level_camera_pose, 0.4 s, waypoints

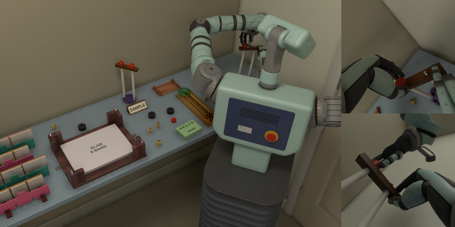R 450 1022 1672, -8 0 100, 0 -100 0, 2, tips 13 28 104, 13 47 106, 5 38 53. L 380 999 1668, 0 100 0, 42 0 -91, 20, tips 13 -22 104, 20 -54 105, 5 -56 105. Base. Camera 1221, 0 66 75, 100 0 0
R613756668492500600500400500002t500500500i500500500m500500500 L595750667500600500542500409020t500500500i500500500m500500500 B500500500

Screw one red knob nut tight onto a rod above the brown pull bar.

R613756668492500600500400500000t502529486i508465477 L595750667500600500516500401005t501484496i499507498m499508497
